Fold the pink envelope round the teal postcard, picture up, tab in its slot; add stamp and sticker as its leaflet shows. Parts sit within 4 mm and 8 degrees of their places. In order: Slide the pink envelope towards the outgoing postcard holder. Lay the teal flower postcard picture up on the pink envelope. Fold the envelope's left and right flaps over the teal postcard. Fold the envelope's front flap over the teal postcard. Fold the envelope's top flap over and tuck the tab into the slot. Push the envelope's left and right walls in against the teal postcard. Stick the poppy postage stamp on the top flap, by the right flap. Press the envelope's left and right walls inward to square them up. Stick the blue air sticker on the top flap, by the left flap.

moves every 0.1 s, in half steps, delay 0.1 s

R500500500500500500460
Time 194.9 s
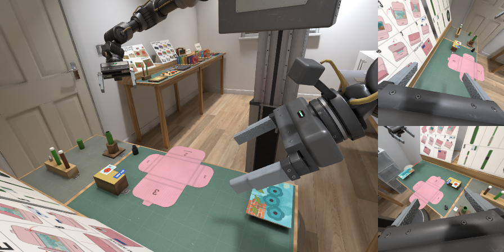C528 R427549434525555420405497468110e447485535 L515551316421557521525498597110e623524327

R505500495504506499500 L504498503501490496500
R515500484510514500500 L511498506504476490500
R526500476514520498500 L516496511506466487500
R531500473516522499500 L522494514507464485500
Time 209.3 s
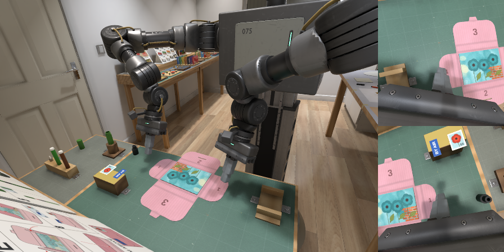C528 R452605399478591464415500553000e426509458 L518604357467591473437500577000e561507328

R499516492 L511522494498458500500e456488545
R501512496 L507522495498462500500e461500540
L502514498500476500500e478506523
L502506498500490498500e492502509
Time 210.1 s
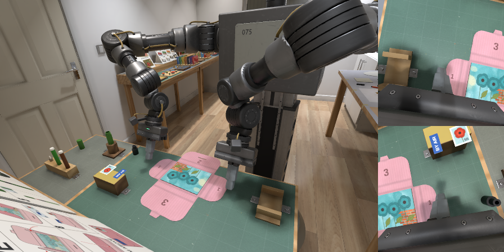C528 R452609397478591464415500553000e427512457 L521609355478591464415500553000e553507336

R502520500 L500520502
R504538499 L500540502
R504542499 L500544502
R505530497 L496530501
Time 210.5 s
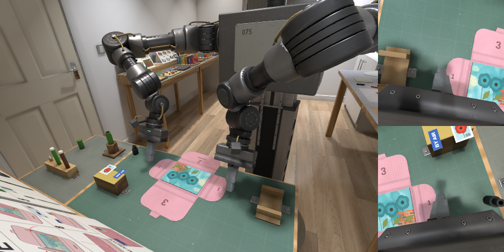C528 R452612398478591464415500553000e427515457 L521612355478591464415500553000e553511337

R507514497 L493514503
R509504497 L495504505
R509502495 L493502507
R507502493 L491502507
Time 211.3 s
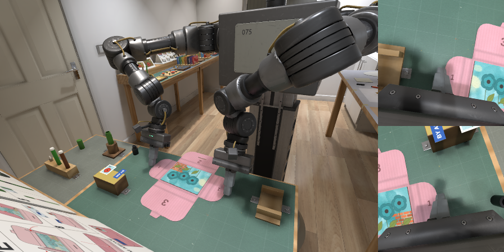C528 R454616397477591465415499553000e427518454 L519616356478591464415501553000e552514338

R509472493 L493472507
R512470492 L490470509
R513472492 L486472510
R516474490 L484474511
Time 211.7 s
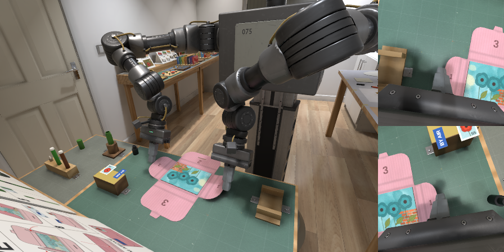C528 R455611396477591464415499553000e428513452 L518611357478591464415501553000e551510338

R518478489 L482478511
R520482487 L480482513
R525486484 L475486514
R527492482 L473492518
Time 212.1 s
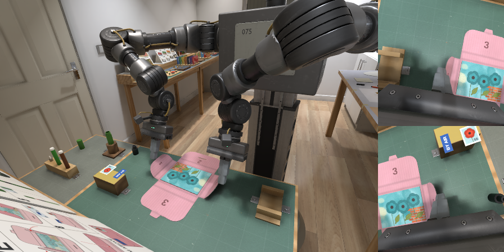C528 R458606394477591464415500553000e429510448 L515606359478591464415500553000e550506340

R530502481 L470502519
R532512479 L468512519
R532524479 L468524519
R530532481 L473532518
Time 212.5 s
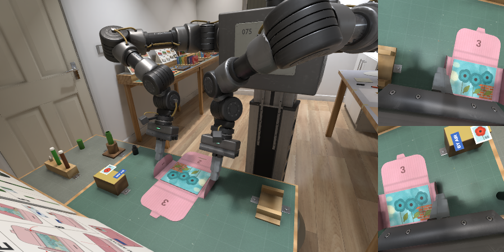C528 R464606391478591464415500553000e432510439 L509606362478591464415500553000e547507344

R523536484 L477536514
R520534489e515526472 L480532511
R511522494e507514483 L488522508
hold
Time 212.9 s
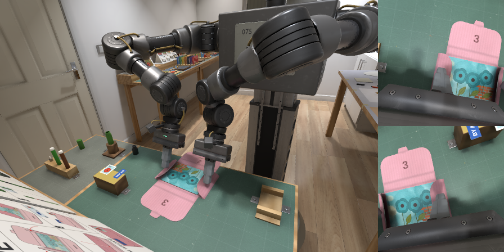C528 R469613387477591464415500553000e436515432 L504613365478591464415500553000e544513349

hold
hold
L500500500
hold
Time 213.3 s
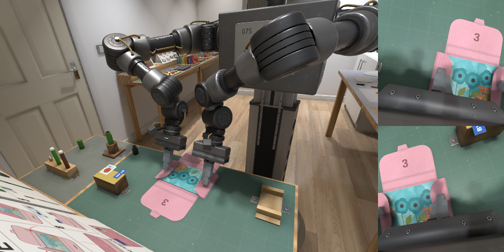C528 R469614387478591464415500553000e436516431 L504614366478591464415500553000e543514349

R491496505 L509496495
R477490514 L525490484
R468492523 L534492477
R468502523 L534502479
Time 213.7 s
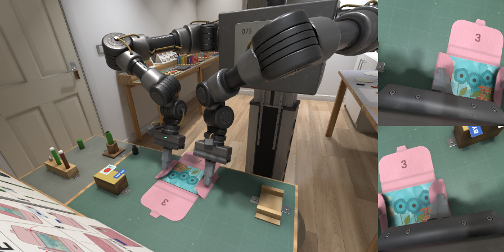C528 R467613388478591464415500553000e435515434 L506613365478591464415500553000e544513347

R477514516 L525514486
R489520506 L511522494e501510494
R498518500 L502520498
R505512497 L496510501
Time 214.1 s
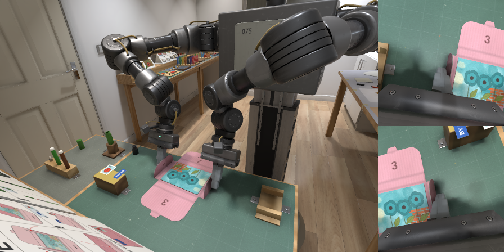C528 R463615391478591464415500553000e431517441 L511615362478591464415500553000e547514344

R507504495 L493502505
R509502495 L493502505
R507500495 L493500505
R507496495 L493496505
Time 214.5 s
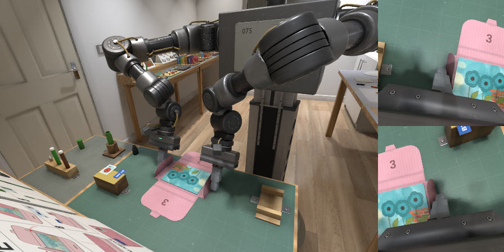C528 R463616391477591464415500553000e432518440 L510616362478591464415500553000e546515345

R507492495 L493490505
R507486495 L491486505
R509484493 L491484507
R513482492 L488484508
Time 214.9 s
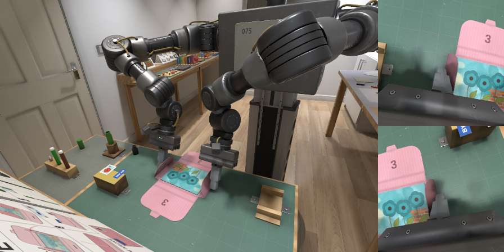C528 R463615391477591465415499553000e433517439 L510615362479591464415501553000e546514345

R516486490 L488486510
R518488489 L484488511
R518492487 L482492513
R520498487 L482498513
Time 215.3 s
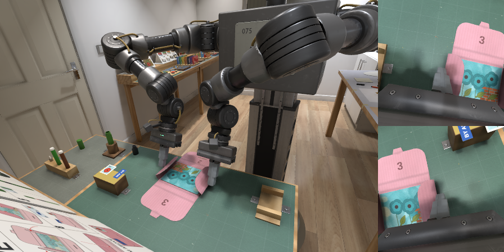C528 R466612389477591464415499553000e434515436 L508612363478591464415501553000e545512346

R520504487 L482504513
R518510489e512506476 L482508511
R514512490e510506479 L486512510
R511514494e507510485 L489516506
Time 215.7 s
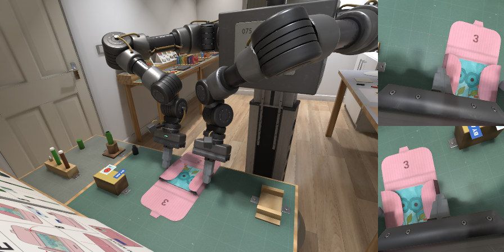C528 R469612387477591464415500553000e436515432 L504612366478591464415500553000e543513349

R507512495e505512493 L493514503500502500500
R507508497500504500500e506508487 L497508495500504500500
R507506497500506498500e511500486 L498506489500508500500
R509506495500510498500e514498476 L497506483500510500500
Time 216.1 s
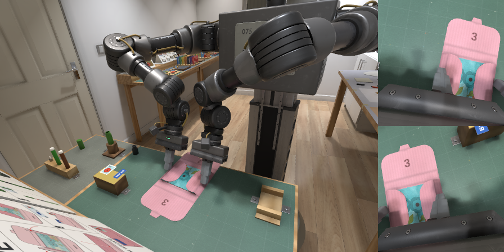C528 R471614386477590464416500554000e438516429 L502614367477591464416500554000e543514350

R509506495500510498500e514500478 L495506483500510500500
R509506495500508500500e514504478 L495506481500508500500
R507500497 L496500489500506500500e509506483
R502488500502502498500 L499488496
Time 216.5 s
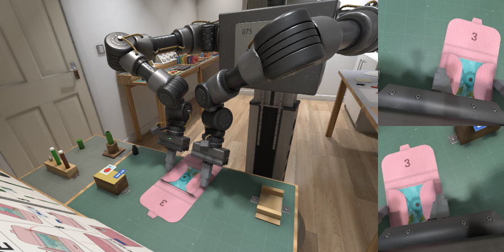C528 R472614386475590465419500559000e440515425 L502614364475590466419500559000e544513347

R502476498 L495476503
R507466493 L490466509
R512474492 L488474512
R514490490 L488490510
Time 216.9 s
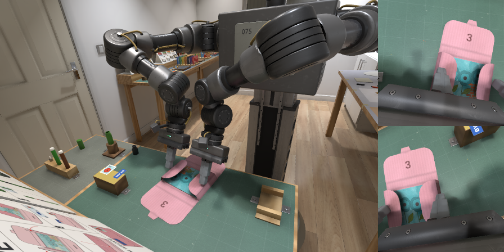C528 R472610385475591466420500560000e441512424 L501610364475591466420500560000e545512346

R512510492 L491510507
R505520495 L493520503e498524502
R500518498 L498518502e501526494
R500510500 L500510500e501514496
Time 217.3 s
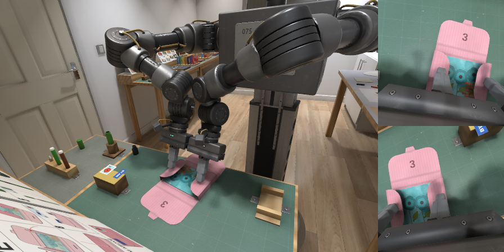C528 R475610384475591466420500560000e443512421 L499610366475591466420500560000e544513348

hold
hold
hold
hold
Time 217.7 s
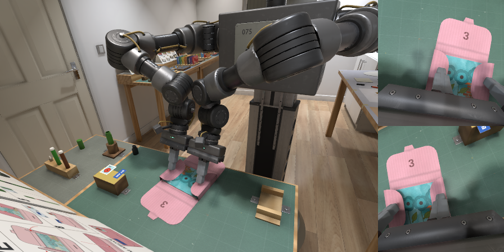C528 R475611384475591466420500560000e443513421 L499611366475590466420500560000e544514348

R495484505 L507482495
R488468508500498500500 L513466492500502500538
R481466503500484500500 L519468497500516500500
R481480495502470500500 L521484506500530500500
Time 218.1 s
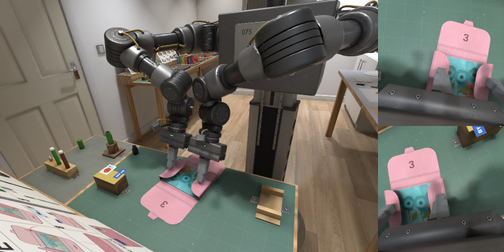C528 R474608384475591466420500560000e442511422 L500608365474590466420500560000e545512346

R475488490502460500500 L524492512500540500500
R472490485502458500500 L530492513500542498500
R466488484502458500500e466494571 L536490514500542500500
R463484482502458500500 L542488517502540500500
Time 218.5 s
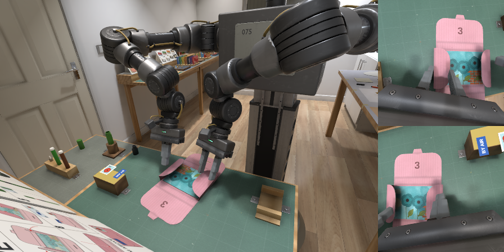C528 R469605383483591463408499539000e434510435 L505605367467591473437501578038e550509340

R459482479502460500500 L547488522502540500500
R458482475502458498500 L548490528500542500500
R471484469502458498500 L537492543500542500500
R490486462502458500500 L525498557500540498500
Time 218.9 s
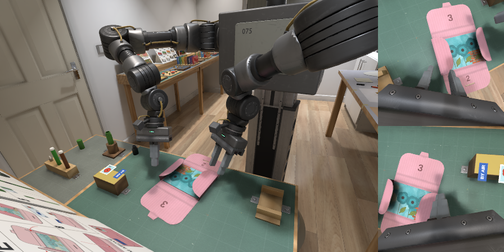C528 R461602378494592461401498512000e430508447 L514603371461590484461500592038e556507333

R522490453502458500500 L512504573500540498500
R543494446502458500500 L507506580500542500500e476514524
R556500444502460500500e525496437 L502506584502542500500e473514526
R557504449502460500500e526496440 L500506583502542500500
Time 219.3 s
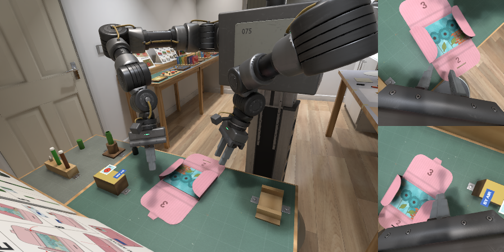C528 R463600370505593462402499483000e431507443 L517603384458591495489501599038e554509335

R552512456502460500500e525502445 L499506577500540500500
R547524463502458500500 L502508571500540500500
R539530472502458500500 L502508561500542500500
R534532477502460500500 L502510549500542500500
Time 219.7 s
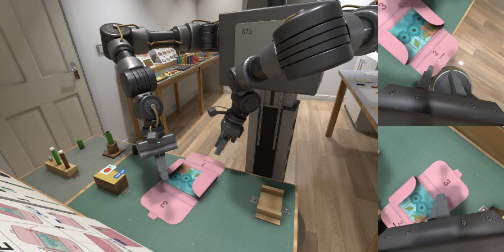C528 R474603361515593467410499456000e437508431 L517605400458591507517500598038e550512340

R532530481502460500500 L504514539502542500500
R527526484502458500500 L503516531502540500500
R524522490502458500500 L503520519502540500500
R520520491502462500500 L502522511500540500500
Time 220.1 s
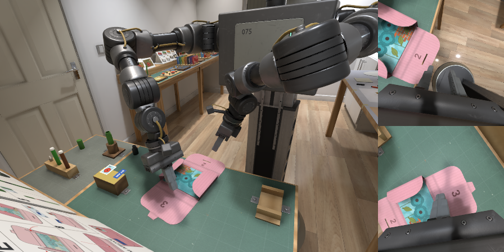C528 R480608357523594474426499432000e441511423 L517607408462591518544500590038e551518339

R511512494502476500500 L502516502500526500500
hold
hold
R500498502
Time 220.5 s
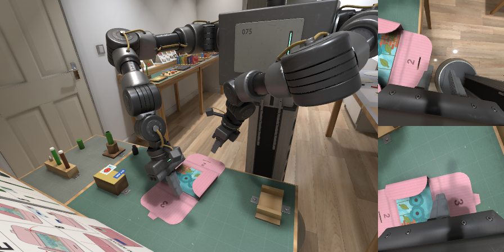C528 R483611355527594480440500420000e444512419 L518610409466591525560500580038e554522336

hold
L500500500
R502502498 L502502498
R507516495 L507516495
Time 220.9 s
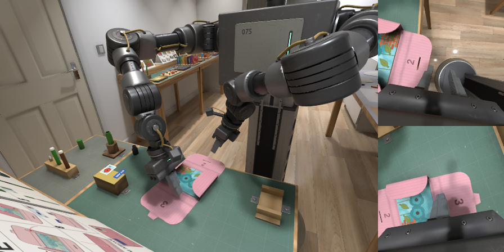C528 R483611355527594480440500420000e444512419 L518610410466591525560500580038e554522336

R510530491 L510528489
R507536493 L508532489500502500500
R503532494 L502526490
R502518498 L497514493
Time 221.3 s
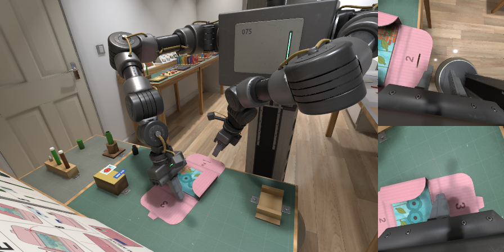C528 R484616354527594480440500420000e446516417 L519615408466591525560500580038e556526334

L495506495
L493502491
L493500491
L495496493
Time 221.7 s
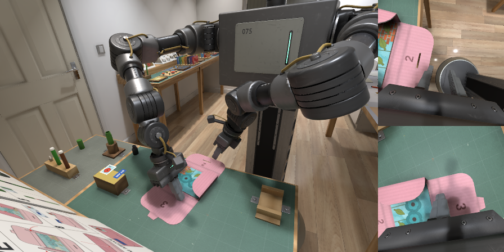C528 R484616354527594479440500420000e446516417 L518617407466591525561500579038e557528334

L497492495
L495484493
L495478493
L492470488
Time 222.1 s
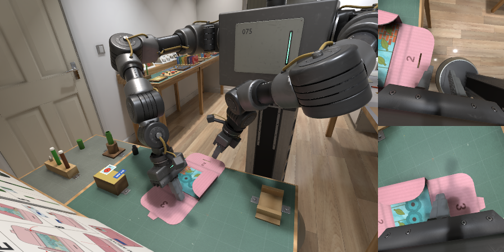C528 R484616354527594479440500420000e446516417 L518615407467591526561500579037e557527333

L490468486e498464498
L489468484e499458496
L485470481e501462494
L482472477e507472493
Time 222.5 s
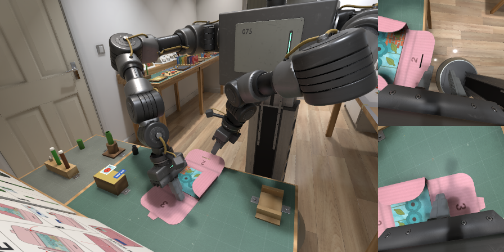C528 R484616354527594479440500420000e446516417 L517609406467591526561500579037e557520333

L480476472e510474489
L479480470e510476488
L479484470e512482490
L478490472
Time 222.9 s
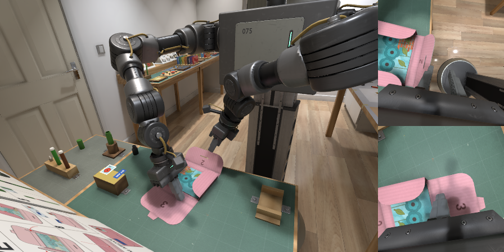C528 R484616354527594479440500420000e446516417 L514604402466591526561500579037e558515331

L478496472
L480506472
L480516474
L480524472
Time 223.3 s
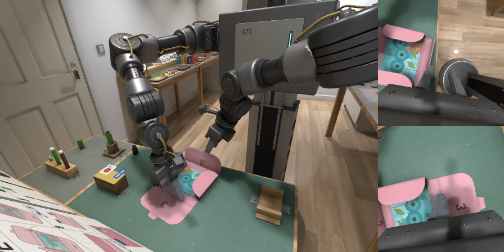C528 R484616354527594479440500420000e446516417 L511602397466591526561500579038e560514329

L480526474
L489528484
L500528500
L509532510
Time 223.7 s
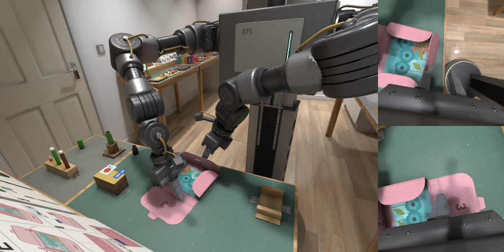C528 R484616354527594479440500420000e446516417 L508607393466591526561500579038e562518328

L512536514
L507536509
L503532505
L498520498
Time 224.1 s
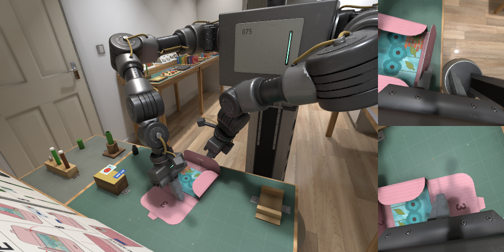C528 R484616354527594479440500420000e446516417 L509613395466591526561500579038e561523329

L497510493
L493502491
L493502491
L493496491
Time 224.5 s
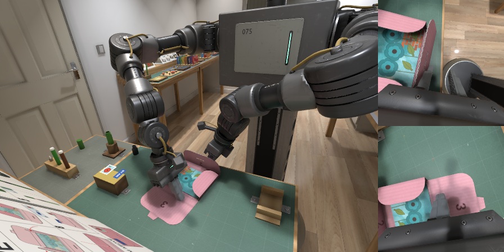C528 R484616354527594479440500420000e446516417 L509616395466591526561500579038e562525329

L495490493
L493484491499498504500
L492484488494498509500
L489486484489500514500
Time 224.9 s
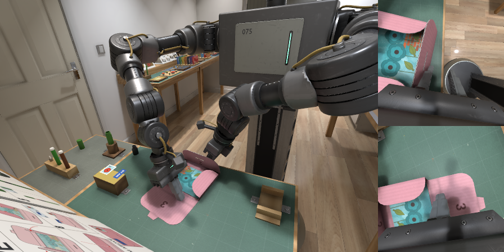C528 R484616354527594479440500420000e446516417 L509614394466590526561500579037e562524328

L489492484485500518500
L497500493482500521500
L505506505478500523500e480510521
L510500512478500521500
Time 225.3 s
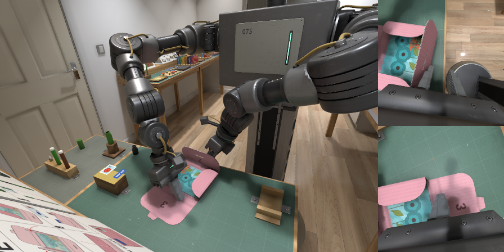C528 R484616354527594479440499420000e446516417 L508612394456588518560514579037e562524329

L508486512481500519500
L502478502483500517500
L497480495486502514500
L495488493492500509500
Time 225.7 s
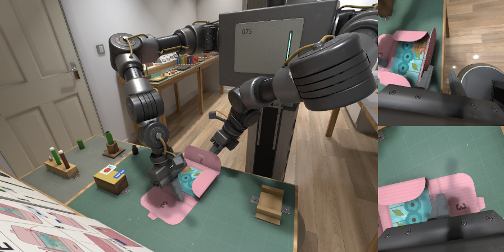C528 R484616354527594479440500420000e446516417 L510610396445583506557532575038e556523333

L497496495497500504500
hold
hold
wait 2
L497502495
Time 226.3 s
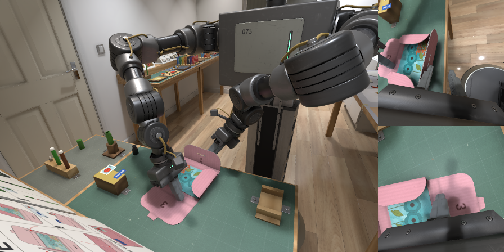C528 R484616354527594479440500420000e446516417 L509609395441581503556537574038e555522334

hold
hold
hold
L490500486495500505500
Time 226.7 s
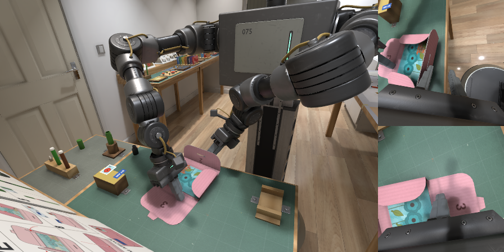C528 R484616354527594479440500420000e446516417 L509609395442581503556537574038e556522334

L482500475490502512500
L477502468487502514500
L477506468488500510500e507506493
L479510470491498507500
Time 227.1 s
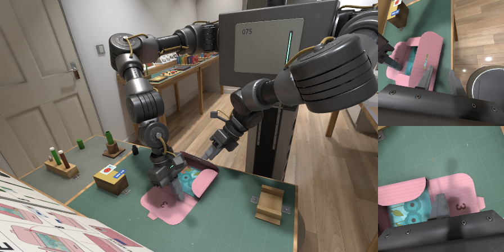C528 R484616354527594479440500420000e446516417 L506609390436577499554546571038e557524333

L482514475
L486514477502500500500
L485512479509502497500
L487506480517502493500
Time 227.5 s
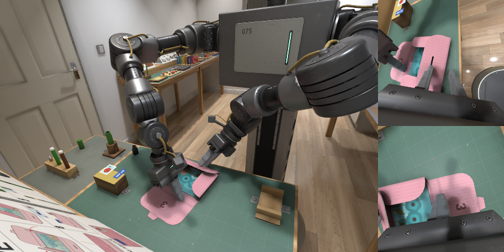C528 R484616354527594479440500420000e446516417 L503611386434575497553548570038e560526331

L487500482524504490484
L487496482526504490500
L485496481524502490500
L489500484519502493500
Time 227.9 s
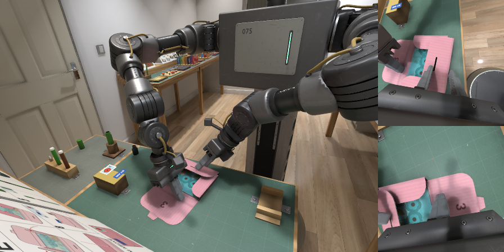C528 R484616354527594479440499420000e446516417 L501611384439579511557534575033e567525325

L493504491515502496500
L498506498
L500508500
L500508500
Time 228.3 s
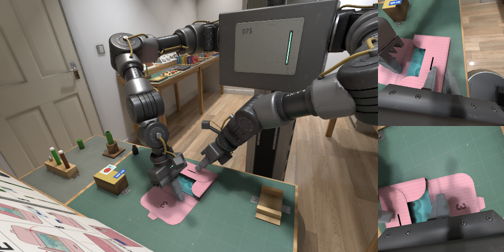C528 R484616354527594479440500420000e446516417 L500611382441579518559526577023e571525322

hold
hold
R493502493497500495500
R479488480495500491500
R452482458492500488500
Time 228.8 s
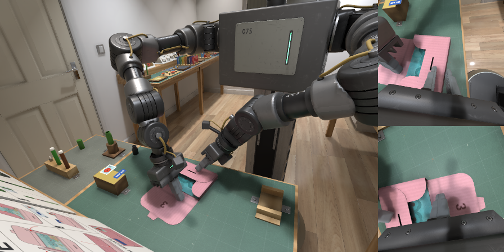C528 R484616354528594479440500420000e446516417 L500611382441579518558527577022e571526322

R433482442492500488500
R421488436491500490500
R422494434491500490500
R436504447491500490500
